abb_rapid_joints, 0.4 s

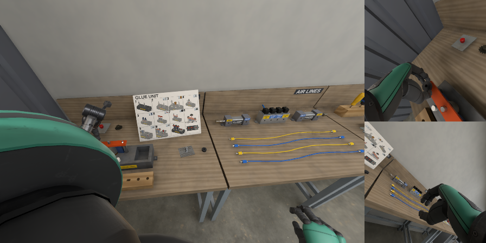R joints 20 74 -79 131 -66 -54 109, 365 -168 184, 70 11 -71, 65 31 69, 19, tips 15 30 124, 24 64 125, 6 64 125, -10 40 66, -22 39 59. L joints -17 29 46 104 -4 -101 74, 192 664 174, 0 1 -100, 43 -90 -1, 21, tips 15 -27 124, 25 -62 126, 6 -65 125, -10 -43 56, -22 -41 51. Torso joints 419. Base. Head 34 40. Camera 73 48 668, 63 44 -64, 56 -83 0
T_ROB_R: MoveAbsJ [19.7,73.8,-79.3,131.0,-65.7,-54.2,108.8], vmax, fine, tool0;
T_ROB_R: g_MoveTo 19.4;
T_ROB_R: Set_thumb [15.0,29.6,124.2];
T_ROB_R: Set_index [23.9,63.8,124.9];
T_ROB_R: Set_middle [6.5,64.1,125.3];
T_ROB_R: Set_ring [-9.8,40.1,66.2];
T_ROB_R: Set_little [-21.5,39.4,59.2];
T_ROB_L: MoveAbsJ [-16.6,29.3,45.6,103.7,-3.6,-101.5,73.9], vmax, fine, tool0;
T_ROB_L: g_MoveTo 20.8;
T_ROB_L: Set_thumb [14.7,-27.5,124.5];
T_ROB_L: Set_index [24.6,-62.0,125.9];
T_ROB_L: Set_middle [6.0,-64.6,124.8];
T_ROB_L: Set_ring [-10.0,-43.0,55.8];
T_ROB_L: Set_little [-21.8,-41.5,51.2];
Set_torso [418.7];
Set_base [0.0,0.0,0.0];
Set_head [34.4,39.6];

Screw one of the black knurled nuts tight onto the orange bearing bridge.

T_ROB_R: g_MoveTo 19.8;
T_ROB_R: Set_ring [-9.9,40.0,65.9];
T_ROB_R: Set_little [-21.5,38.9,59.2];
T_ROB_L: MoveAbsJ [-16.6,29.0,45.3,103.1,-3.8,-100.6,74.2], vmax, fine, tool0;
T_ROB_L: g_MoveTo 5.7;
T_ROB_L: Set_thumb [17.2,-43.5,120.4];
T_ROB_L: Set_index [22.7,-52.9,122.9];
T_ROB_L: Set_middle [5.8,-58.5,122.6];
T_ROB_L: Set_ring [-10.4,-42.4,56.0];
T_ROB_L: Set_little [-21.1,-40.7,52.1];
Set_base [0.0,-0.2,0.0];
Set_head [34.3,39.6];
